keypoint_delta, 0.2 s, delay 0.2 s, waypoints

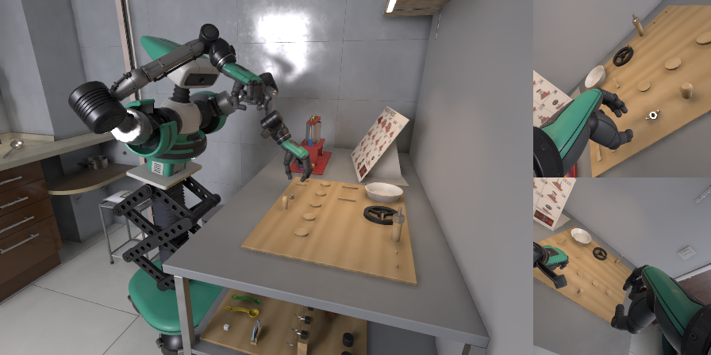R -43 120 857, 5 100 -2, 95 -6 -30, 17, tips 17 24 106, 17 70 108, 6 43 74, -10 40 66, -21 39 59. L 110 374 1017, 0 100 0, -92 1 39, 32, tips 15 -23 124, 23 -70 125, 6 -70 125, -10 -40 66, -21 -39 59. Base. Camera 447, 0 35 94, 100 0 0

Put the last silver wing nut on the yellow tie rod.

R499499500496501502504501499t500500501i500499500m500500499l500500500 L495507486504500498496501503t500500500r500500500l500500500 B500500500
